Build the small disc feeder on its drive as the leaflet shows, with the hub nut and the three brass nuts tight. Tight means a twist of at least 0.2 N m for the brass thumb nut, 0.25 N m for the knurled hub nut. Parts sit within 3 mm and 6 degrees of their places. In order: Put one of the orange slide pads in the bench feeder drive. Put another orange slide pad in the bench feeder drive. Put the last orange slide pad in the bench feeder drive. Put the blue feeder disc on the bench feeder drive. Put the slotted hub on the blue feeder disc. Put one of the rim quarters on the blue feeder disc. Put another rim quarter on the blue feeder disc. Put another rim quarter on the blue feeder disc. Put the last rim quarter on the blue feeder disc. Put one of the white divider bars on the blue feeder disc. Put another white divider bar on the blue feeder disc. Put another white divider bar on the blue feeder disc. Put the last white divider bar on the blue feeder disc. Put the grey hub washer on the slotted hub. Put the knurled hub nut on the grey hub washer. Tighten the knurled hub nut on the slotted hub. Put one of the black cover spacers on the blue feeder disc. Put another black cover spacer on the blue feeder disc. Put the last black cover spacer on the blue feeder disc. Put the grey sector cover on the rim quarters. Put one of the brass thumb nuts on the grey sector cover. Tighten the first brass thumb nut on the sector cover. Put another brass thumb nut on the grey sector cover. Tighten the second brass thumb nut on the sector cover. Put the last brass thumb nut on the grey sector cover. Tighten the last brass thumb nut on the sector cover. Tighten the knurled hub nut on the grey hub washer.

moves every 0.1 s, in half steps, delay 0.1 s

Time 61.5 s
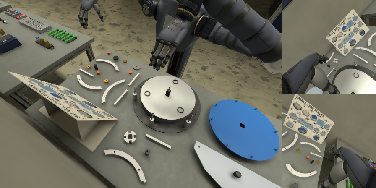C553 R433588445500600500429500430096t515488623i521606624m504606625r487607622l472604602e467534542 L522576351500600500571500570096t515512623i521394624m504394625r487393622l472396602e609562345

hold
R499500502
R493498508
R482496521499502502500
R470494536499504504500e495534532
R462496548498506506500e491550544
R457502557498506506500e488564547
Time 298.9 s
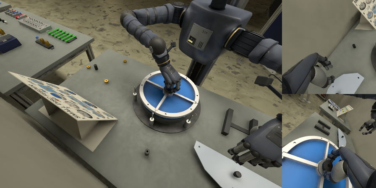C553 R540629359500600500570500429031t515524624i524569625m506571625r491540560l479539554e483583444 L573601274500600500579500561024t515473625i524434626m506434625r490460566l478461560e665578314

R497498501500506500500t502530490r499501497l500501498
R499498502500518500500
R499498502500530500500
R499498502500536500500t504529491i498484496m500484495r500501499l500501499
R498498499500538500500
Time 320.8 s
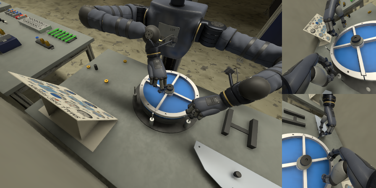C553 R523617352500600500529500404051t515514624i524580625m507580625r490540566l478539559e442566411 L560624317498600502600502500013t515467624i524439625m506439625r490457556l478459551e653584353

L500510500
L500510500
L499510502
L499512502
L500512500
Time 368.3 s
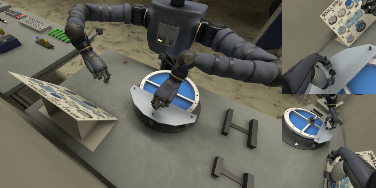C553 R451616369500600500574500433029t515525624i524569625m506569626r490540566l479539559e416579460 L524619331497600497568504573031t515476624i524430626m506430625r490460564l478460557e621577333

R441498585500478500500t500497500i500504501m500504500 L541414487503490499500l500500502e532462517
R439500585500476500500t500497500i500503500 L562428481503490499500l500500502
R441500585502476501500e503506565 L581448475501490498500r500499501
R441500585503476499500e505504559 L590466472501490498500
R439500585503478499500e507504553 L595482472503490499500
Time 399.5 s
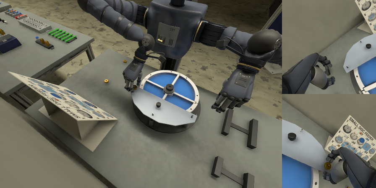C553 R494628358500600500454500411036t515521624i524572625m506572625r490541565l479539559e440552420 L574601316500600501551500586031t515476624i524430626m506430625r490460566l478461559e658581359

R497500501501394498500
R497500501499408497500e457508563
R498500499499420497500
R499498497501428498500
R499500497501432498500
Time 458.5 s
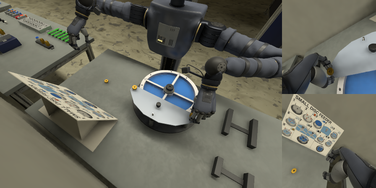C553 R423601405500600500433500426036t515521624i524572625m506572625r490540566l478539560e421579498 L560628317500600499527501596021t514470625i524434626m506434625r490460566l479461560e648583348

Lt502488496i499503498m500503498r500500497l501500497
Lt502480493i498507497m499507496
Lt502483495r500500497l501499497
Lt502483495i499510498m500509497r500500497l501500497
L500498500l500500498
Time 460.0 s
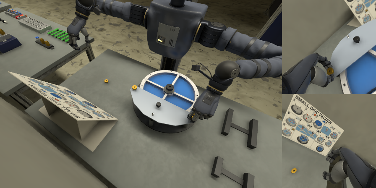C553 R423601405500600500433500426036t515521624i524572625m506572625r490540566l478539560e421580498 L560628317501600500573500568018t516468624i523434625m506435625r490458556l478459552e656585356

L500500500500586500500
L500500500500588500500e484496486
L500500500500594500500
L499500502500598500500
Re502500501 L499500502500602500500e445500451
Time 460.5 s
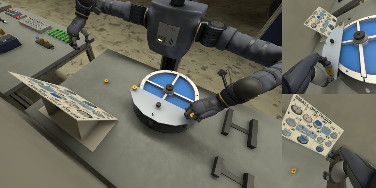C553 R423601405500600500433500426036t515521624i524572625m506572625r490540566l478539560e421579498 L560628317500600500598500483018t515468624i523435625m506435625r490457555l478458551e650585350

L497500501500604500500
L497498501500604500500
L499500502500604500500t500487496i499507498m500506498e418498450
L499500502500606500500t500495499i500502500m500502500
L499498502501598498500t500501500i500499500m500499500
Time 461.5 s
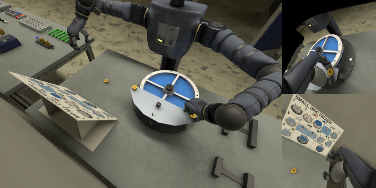C553 R423601405500600500433500426036t515521624i524572625m506572625r490540566l478539560e421579498 L559628316500600500536500407028t515473624i523430625m506430625r490457556l478458551e630585337

L504500501500396500500m500498500r500502507l501502506
L502500501500396500500r500501503l500501503e582496556
L502500501499396502500r500500502l500500503
L501498503497398501500r500500502l500500502
L501500503499400502500
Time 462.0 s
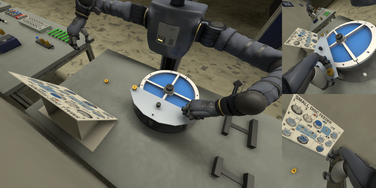C553 R423601405500600500433500426036t515521624i524572625m506572625r490540566l478539560e421579499 L560628317501600500597500475036t514479624i523428625m506428625r490459562l478460557e650585350

L499498502499406502500r500500502
L499498502499412502500r500500502l501500501
L499498502498414499500
L499500502500414500500
L497500501499412502500r500501501
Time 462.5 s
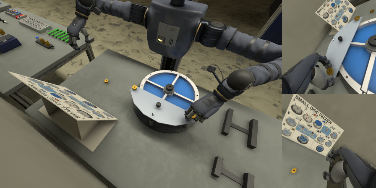C553 R423601405500600500433500426036t515521624i524572625m506572625r490540566l478539560e421579499 L560628317500600500578500562036t514479624i523428625m506428625r490459565l479461559e656585356

Re500502500 L498500499500408500500e467490467
L498500499500404500500t501496500i500503500m500503500
L496498499498400499500t501488500i500511500m500511500
L497500501501404498500
L498500499501440498500t500498500i500500499m500499500
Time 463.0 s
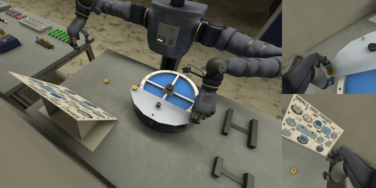C553 R423601405500600500433500426036t515521624i524572625m506572625r490540566l478539560e421579498 L560628317499600499510501599023t515471624i524434626m506434625r490460566l479460559e642583344

L501502503501488498500t501495497i499501498m500501498r500499498l500500499
L503502503501540498500t502486495i499504498m499505497r500500497l500500497
L504500501501578498500t502483494i499508498m499508497r500500497
L504500499500596500500t500484495i499510498m500509497r500500497l501499498
L504500499500598500500r500500497l501499498
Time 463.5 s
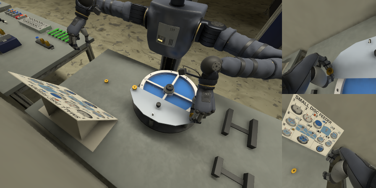C553 R423601405500600500433500426036t515521624i524572625m506572625r490540566l478539560e421579498 L560628317500600500540500592018t517467623i523435625m506434624r490460562l479460556e650584350

L503498499500594500500t498485495i499510497m500509497r500500497l501499498
L503500499499590502500r500500497l500500498
L503500499501588503500r500499497l500500498
L503498499502586501500
Re502500501 L501500496500588500500i498508498r500499498l500499498e483494481
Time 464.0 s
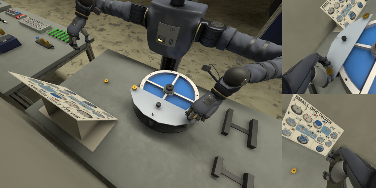C553 R423601405500600500433500426036t515521624i524572625m506572625r490540566l478539560e421579499 L560628317501600500592499540017t516467623i524436624m506434624r490459558l479459553e655585356

L501500496499592502500
L501498498501596503500
L499500497502600501500t499485495r499499499
L497500497502604501500
L496500499500604500500e423496448
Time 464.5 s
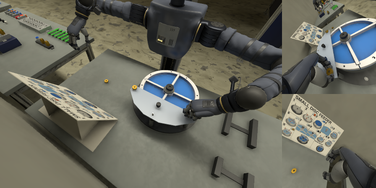C553 R423601405500600500433500426036t515521624i524572625m506572625r490540566l478539560e421579499 L560628317500600500589500454018t516468623i523436625m506434624r490458557l478458551e643585344

L496500499500604500500t499488496i499506498m500507498r500499499
L496498499501602498500t500496499i500502500m500502500r501500500
L496498501501596498500t500501500i500499500m500499500r500501500
L496500501501560498500t500501500i500497500m500497500
L497500501501522498500t499502500i500496500m500496500e479494493
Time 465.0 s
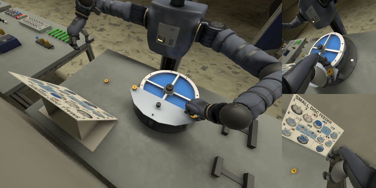C553 R423601405500600500433500426036t515521624i524572625m506572625r490540566l478539560e421579499 L560628316500600500519500402021t517471624i523435625m506434625r490459556l478458551e624585334

Lt499502500i500496500m500495500
Lt498506500i500496500r500501502l500501501
L500500500500500500500t498507500i500497500r500501506l501502506
L500500500500488500500t499505500i500497500
L502500501500448500500m501499501l500501502
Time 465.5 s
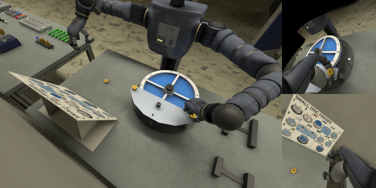C553 R423601405500600500433500426036t515521624i524572625m506572625r490540566l478539560e421579499 L559628316500600500516500401034t515478624i523429625m506429625r490460561l479460555e624584334

L504500501500414500500r500500502l500500502
L504500501500400500500r500500502e582498543
L504500501500396500500r500500502
L502498501499396502500r500500502l500500502
L499498502499396502500r500500502
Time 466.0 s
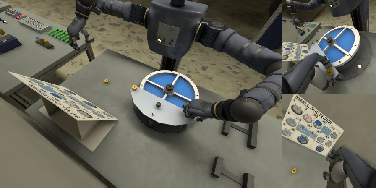C553 R423601405500600500433500426036t515521624i524572625m506572625r490540566l478539560e421579499 L560628317501600500588499452036t515479624i523428625m507428626r490460565l478461559e644584345

L499498502499398502500
L501498503499402502500
L501500503499408502500
L499500502499412502500
L497498501500414500500
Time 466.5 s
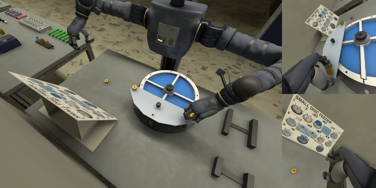C553 R423601405500600500433500426036t515521624i524572625m506572625r490540566l478539560e421579499 L560628317500600500595500530036t515479624i523428625m507428626r490460566l478461560e656585356

L497498501500414500500
Re500502500 L497500501500412500500e481490481
L497500501500406500500
L498498499498402499500t500495501i500504501m500507500
L498500499498400499500t500489501i500510501m500512500
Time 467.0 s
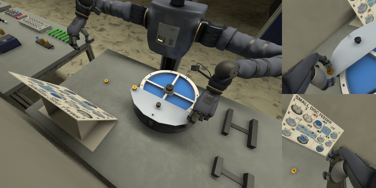C553 R423601405500600500433500426036t515521624i524572625m506572625r490540566l478539560e421579498 L560628318500600500542500591036t515479624i523428625m507428626r490460566l478461560e649583350

L498500499500410500500t500489500i500511500m500506499
L498500499501450498500t500494499i500507499m499500499
L499502502501498496500i500503499m499504499
L503502503501548498500t502490497i499505498m499508498r500500498l501500498
L503500503500582500500t503485496i499508498m500511497r500500497
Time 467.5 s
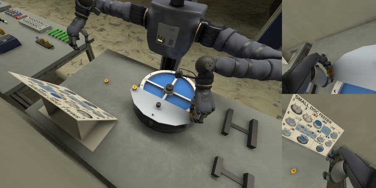C553 R423601405500600500433500426036t515521624i524572625m506572625r490540566l478539560e421579498 L559628317500600500509500600019t515470624i524436626m506435626r490460565l479461559e643583345

L504500501500598500500t502484495i499509497r500500497l501500497
L504500501500598500500t501483494i498511497m500510496r500500497
L501500503500594500500t501481493i498512496m500511495r500500497l501500498
L502500501502590501500t500481493r500500497l500500498
L502500501502588501500r500500497l500500498
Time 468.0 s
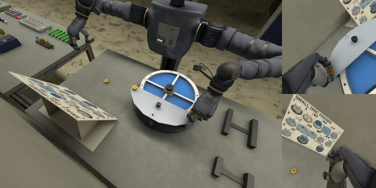C553 R423601405500600500433500426036t515521624i524572625m506572625r490540566l478539560e421579498 L560628317501600500577500564017t516468624i524436625m506436626r490460561l479461556e656585356

Re502500501 L502500501501586503500r500499497l500500498e496494494
L500500500501588503500
L500500500500594500500r500499498l500499498
L500500500500598500500
L500498500502600501500
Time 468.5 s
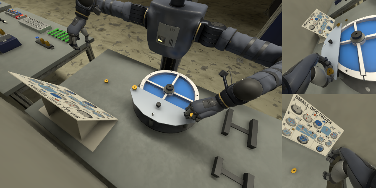C553 R423601405500600500433500426036t515521624i524572625m506572625r490540566l478539560e421579499 L560628317500600500599499486017t514469624i524437625m507436625r490459557l479460552e649584350

L500500500502602501500t503481494r500499499l500499499
L500500500500604500500e421498447
L500498500500604500500t502487496i498507498m499507497
L498498499500602500500t500497499i500501500m500502500l500501500e414496455
L498500499500588500500t499501500i500499500m500499500r500501501l500501501
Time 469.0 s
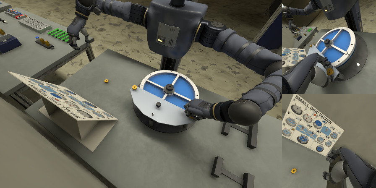C553 R423601405500600500433500426036t515521624i524572625m506572625r490540566l478539560e421579499 L560628316500600501546501411018t515469624i524437625m506436625r490458556l478459551e629584336

L499500502498550499500t499502500i500498500m501497500
L499500502499502497500t499502500i500497500m500496500
L502498501499452497500t499504500i500495500m500494500r500500501e538496518
L504500499500416500500t500507500i500493500m500494500r500501503l500500503
L504500501499400502500r500501505
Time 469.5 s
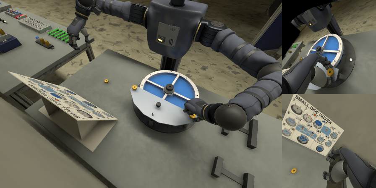C553 R423601405500600500433500426036t515521624i524572625m506572625r490540566l478539560e421579499 L560628317501600500539500408028t514474624i524432625m506430625r490459558l478460552e631584337

L504500501500396500500t501503500m500499500
L502498501500396500500l501500502
L499498502499396502500r500500502
L499500502497398501500i499500500r500500502l500500502
L501500503499400502500r500500502
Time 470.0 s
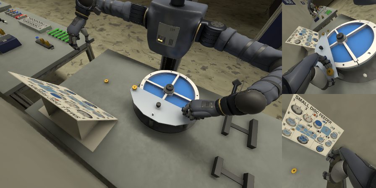C553 R423601405500600500433500426036t515521624i524572625m506572625r490540566l478539560e421579499 L560628317501600500599499487036t515479624i524428625m507428625r491460564l478460557e651585351

L501498503499406502500r500500502l500500502
L499498502499412502500r500499502l501501502
L497500501497414501500l501501502
Re502500501 L497500501500414500500e497492497
L497498501500412500500
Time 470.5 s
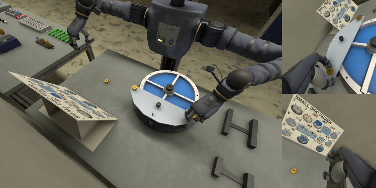C553 R423601405500600500433500426036t515521624i524572625m506572625r490540566l478539560e421579499 L560628317500600500581500559036t515479624i523428625m507428625r491460566l479461559e656584356

L498498499498408499500
L497500501500404500500t500494500i500506500m500506500
L498500499500400500500t500490500i500510500m500509500
L498500499500410500500t500493499i500503499m500503499r499500499l500500499e420484443
L498500499499446497500t500498500i500501500m500501500r499500500l500501500
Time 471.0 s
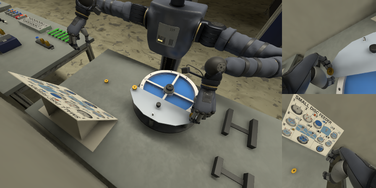C553 R423601405500600500433500426036t515521624i524572625m506572625r490540566l478539560e421578499 L559628317499600500507500600023t515472624i524434626m507434626r491460566l479461560e641582343

L501500503t500501500i500501500m500501500
Lt501493498i500505499m499505498r500500499l500500499
Lt502484496i499509498m499509497r500500497l501500497
Lt502481494i498511497m499511496
L499500502502516501500i498511497m500509497r500500497l501499497
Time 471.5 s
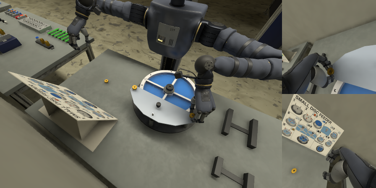C553 R423601405500600500433500426036t515521624i524572625m506572625r490540566l478539560e421578499 L560628317500600499492501600018t516469624i524435625m506436625r490460564l479461558e639581342

L500500500502556501500t501482494i498512497m500509497r500500497
L502502501502588501500l500500498
L504500501500598500500i499511497r500500497l500500498
L502502501499596502500
L502502501499592502500r500499497l500499498
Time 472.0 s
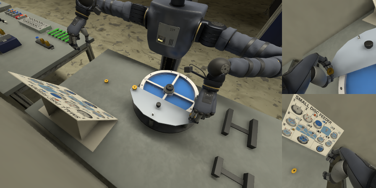C553 R423601405500600500433500426036t515521624i524572625m506572625r490540566l478539560e421578499 L560628317501600500553499585018t515468624i524435626m506436625r490460560l479460554e654584354

L502500501499588502500
L502502501502586501500
L500502500502586501500r500499498l500499499
L500502500500588500500
Re501500498 L500502500500594500500e467494467
